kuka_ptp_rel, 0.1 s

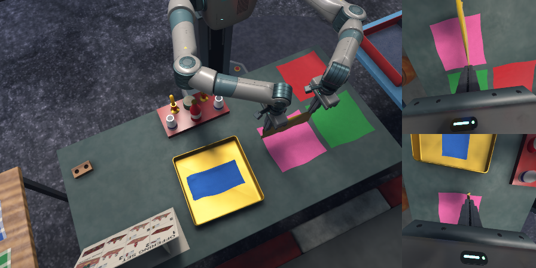R joints 99 23 -96 77 -81 90 -34, 706 -129 197, -1 0 -100, -100 6 1, 2. L joints 90 17 -79 71 86 -100 -39, 718 87 197, 0 -1 -100, -100 5 0, 2. Torso joints 679. Base. Camera 1060 -548 1274, -38 13 -92, 41 91 -4

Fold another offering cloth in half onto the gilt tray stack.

R: PTP_REL {A1 0.01, A2 -0.08, A3 -0.01, A4 -0.04, A5 0.00, A6 0.02, A7 0.04}
R: GRIP(2.8)
L: PTP_REL {A1 -0.02, A2 0.08, A3 0.02, A4 0.05, A5 0.01, A6 0.02, A7 -0.03}
L: GRIP(3.0)
SET_base({forward 0.0, left -20.8, turn_left -0.01})
